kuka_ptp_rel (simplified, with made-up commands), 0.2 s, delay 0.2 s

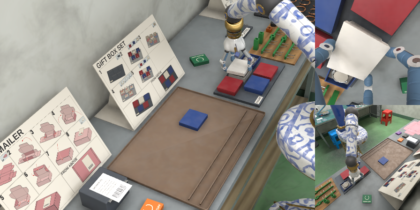R joints 17 57 -24 77 20 50 -43, 532 -305 60, -4 -7 -100, 100 -1 -4, 87, tips 0 -68 146, 35 23 147, -37 24 147. Torso joints 532. Base. Camera -44 1222 1172, 42 -65 -63, -86 -50 -6

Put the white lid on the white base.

PTP_REL {A1 0.09, A2 0.34, A3 0.14, A4 -0.08, A5 0.04, A6 -0.27, A7 0.01}
GRIP(71.8)
